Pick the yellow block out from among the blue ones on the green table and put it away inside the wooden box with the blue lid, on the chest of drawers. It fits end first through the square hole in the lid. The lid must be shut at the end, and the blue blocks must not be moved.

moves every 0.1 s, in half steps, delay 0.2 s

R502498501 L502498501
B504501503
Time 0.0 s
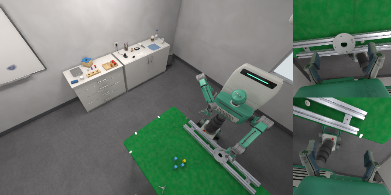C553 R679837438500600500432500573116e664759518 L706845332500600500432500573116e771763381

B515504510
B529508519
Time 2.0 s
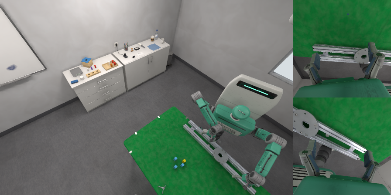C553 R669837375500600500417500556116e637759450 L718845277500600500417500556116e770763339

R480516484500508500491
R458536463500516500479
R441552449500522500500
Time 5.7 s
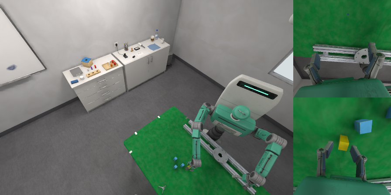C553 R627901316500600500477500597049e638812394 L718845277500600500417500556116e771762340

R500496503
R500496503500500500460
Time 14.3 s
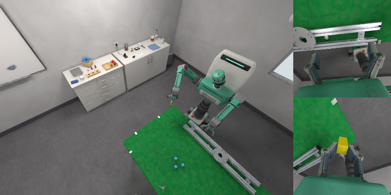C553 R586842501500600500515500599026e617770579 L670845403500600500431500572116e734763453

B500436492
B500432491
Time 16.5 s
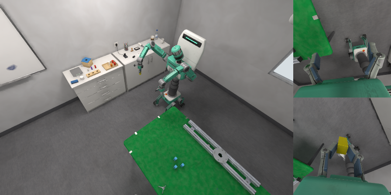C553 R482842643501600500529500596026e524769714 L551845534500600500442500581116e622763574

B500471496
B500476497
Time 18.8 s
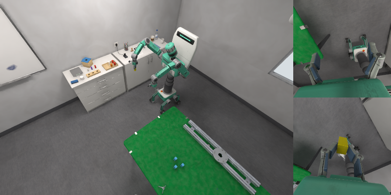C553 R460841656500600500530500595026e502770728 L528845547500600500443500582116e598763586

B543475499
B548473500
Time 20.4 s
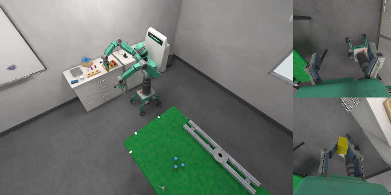C553 R352842648501600500531500595026e391769720 L419845538500600500444500583116e487763577

R504496500 B557468500
B554469499
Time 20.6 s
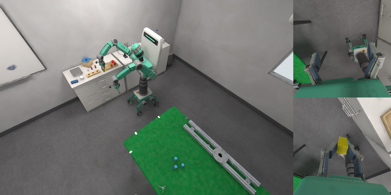C553 R333842647501600500531500595026e377769718 L400845537500600500444500583116e472762575

B551471499
B546473500
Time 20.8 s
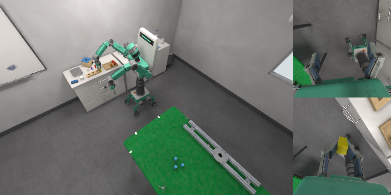C553 R323842646501600500531500595026e363769717 L390845536500600500444500583116e459762574

B543476500
B538478500
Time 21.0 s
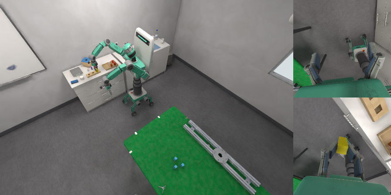C553 R308842645501600500531500595026e352769717 L375845535500600500444500583116e447762573

B534481500
B529484500
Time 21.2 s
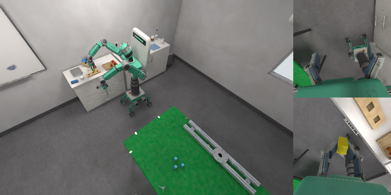C553 R298842645501600500531500595026e342769716 L366845534500600500444500583116e437762573

B524487499
B518489499
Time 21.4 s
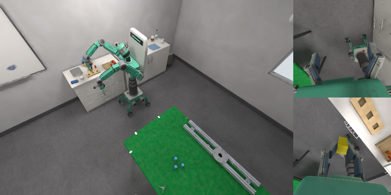C553 R291842644501600500531500595026e335769715 L358845534500600500444500583116e430762572

B513492500
B507496500
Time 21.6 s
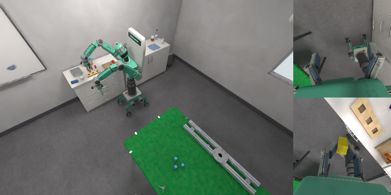C553 R287842644501600500531500595026e330769715 L354845533500600500444500583116e425762571

hold
hold
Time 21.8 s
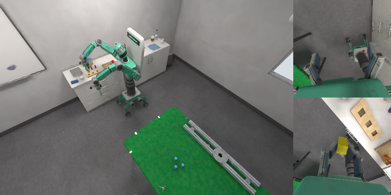C553 R284842644501600500531500595026e328769715 L351845533500600500444500583116e423762571

R492496531
R474500564
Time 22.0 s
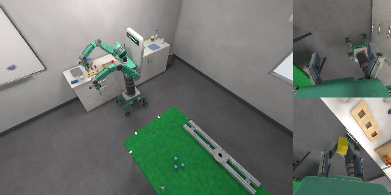C553 R284842644501600500531500595026e328769715 L351845533500600500444500583116e423762571

R462502589
R461500597e489518565
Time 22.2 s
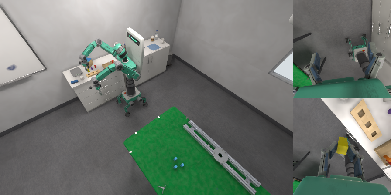C553 R283842647500600500531500595026e328769720 L352845533500600500444500583116e423762571

R461500599e489522567
R459500599e492520563
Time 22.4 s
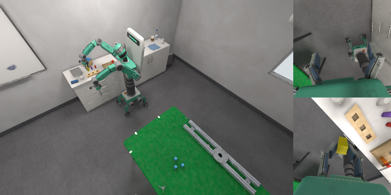C553 R279842657501600500531500595026e327771728 L352845533500600500444500583116e423763572

R459500599502498502500e496520556
R463498595e498522554
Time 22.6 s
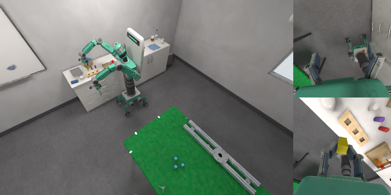C553 R274843668501600499531500595026e327773735 L351845533500600500444500583116e423762572

R463498597
R461498597
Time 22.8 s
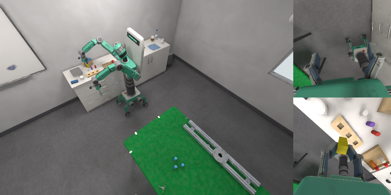C553 R269843681500600499530500595026e327775742 L351845533500600500444500583116e423763571

R461500597
R461500597e497530542
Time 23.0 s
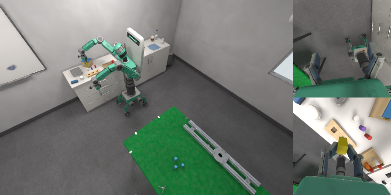C553 R264843691500600499530500595026e328777748 L352845533500600500444500583116e423763571

R461500597e495534540
R461500597
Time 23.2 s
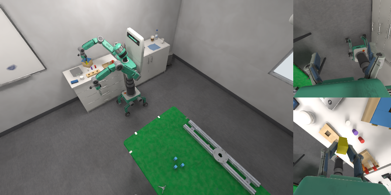C553 R261844699500600500530500595026e328780753 L352845533500600500444500583116e423763571

R461498597
R463498597502498502500
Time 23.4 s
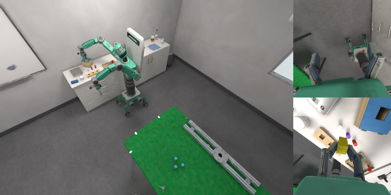C553 R257844710500600499530500595026e328783757 L352845533500600500444500583116e423763571

R463498597e491530519
R463500595
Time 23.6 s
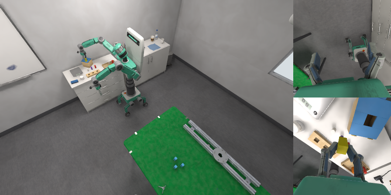C553 R252845720500600500530500595026e328786760 L351845533500600500444500583116e423763571

R466500585
R473498568
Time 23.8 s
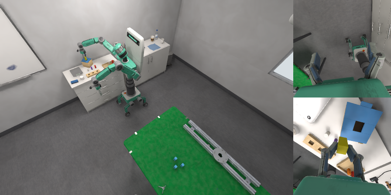C553 R247845733500600500529500596026e327789763 L352845533500600500444500583116e423763571

R487496539
hold
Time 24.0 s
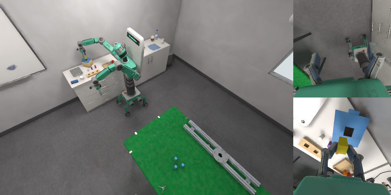C553 R244845739500600500529500596026e326791763 L351845533500600500444500583116e423763571

R504494498
hold
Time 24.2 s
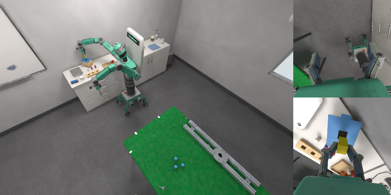C553 R243846743500600500529500596026e326791763 L351845533500600500444500583116e423763571

R504500498
R502520498
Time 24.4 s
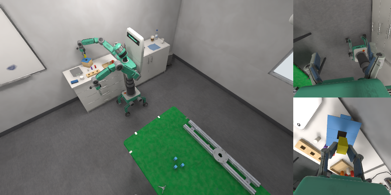C553 R243845743500600500529500596026e326791763 L352845533500600500444500583116e423763571

R502540498498498500500
R502550498
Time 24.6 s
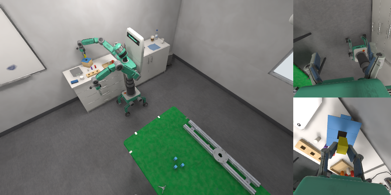C553 R243846742500600500529500596026e326791763 L352845533500600500444500583116e423763571

R504548498e488526505
R504542500e490522503
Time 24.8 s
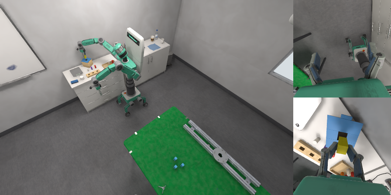C553 R242853742500600500528500596026e325793764 L352845533500600500444500583116e423763571

R504540500e490520501
R504536498e490518499
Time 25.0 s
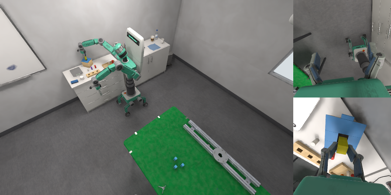C553 R242857742500600500529500596026e325795765 L351845533500600500444500583116e423763571

R504532500e490518499
R504518500
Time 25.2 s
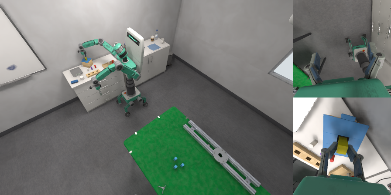C553 R242862742500600500528500596026e324797765 L352845533500600500444500583116e423763571

hold
hold
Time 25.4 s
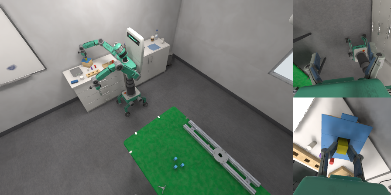C553 R242865742500600500528500596026e324798765 L351845533500600500444500583116e423763571

hold
hold
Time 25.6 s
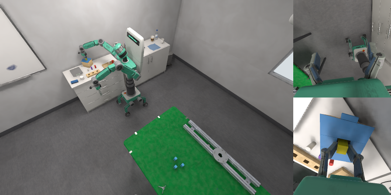C553 R242866742500600499528501596026e324798765 L351845533500600500444500583116e423763571

R504496500500500500522
hold
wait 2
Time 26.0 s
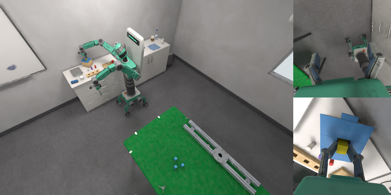C553 R242866742500600499528501596026e324798765 L352845533500600500444500583116e423763571

hold
hold
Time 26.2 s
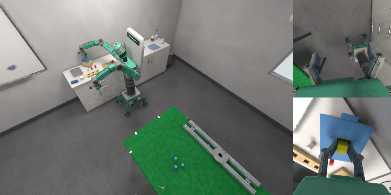C553 R242866742500600499528501596046e324798765 L352845533500600500444500583116e423763571

R504490500
R508462499
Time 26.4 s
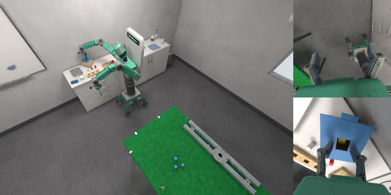C553 R242866742500600499528501596048e324798765 L352845533500600500444500583116e423763571

R512428499500500500539
R522404496
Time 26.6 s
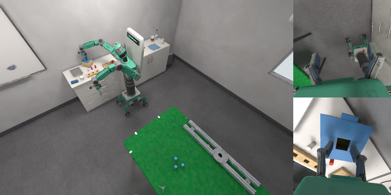C553 R242863742500600499528501596048e325797765 L351845533500600500444500583116e423763571

R532400494502500500540e518468501
R536406494502500500540e520472505
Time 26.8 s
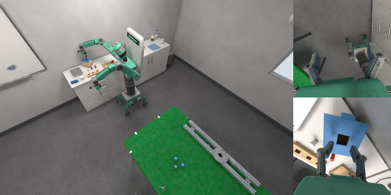C553 R245851742500600499528501596048e327793766 L351845533500600500444500583116e423763571

R534422496500500500540
R522454498500500500540
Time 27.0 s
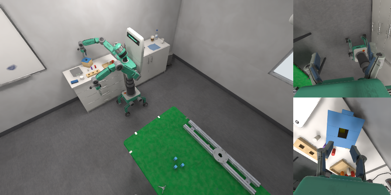C553 R247844741499600500528500596061e330790767 L352845533500600500444500583116e423763571

R510482499500500498530
hold
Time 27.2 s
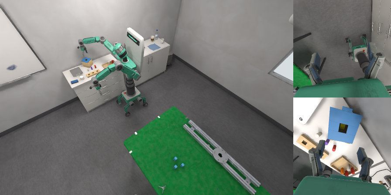C553 R250838741499600500528500596088e332788768 L352845533500600500444500583116e423763571

hold
hold
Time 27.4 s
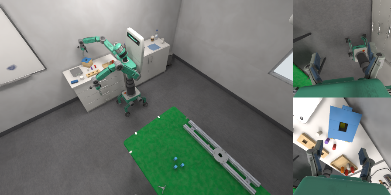C553 R250838741500600500529500596114e331788767 L352845533500600500444500583116e423763571

hold
hold
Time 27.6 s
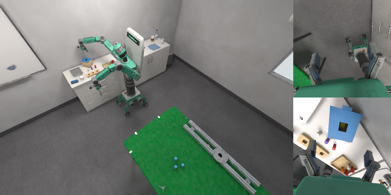C553 R250838741500600500528500596116e331788767 L352845533500600500444500583116e423763571

hold
hold
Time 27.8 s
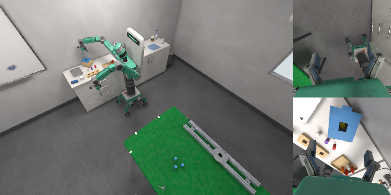C553 R250838741500600500528500596116e331788767 L352845533500600500444500583116e423763571

hold
hold
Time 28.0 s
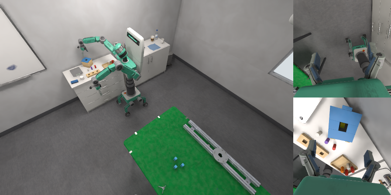C553 R250838741500600500528500596116e331788767 L352845533500600500444500583116e423763571

hold
hold
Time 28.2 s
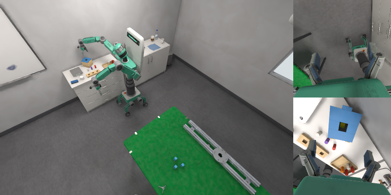C553 R250838741500600500528500596116e331788767 L352845533500600500444500583116e423763571

done
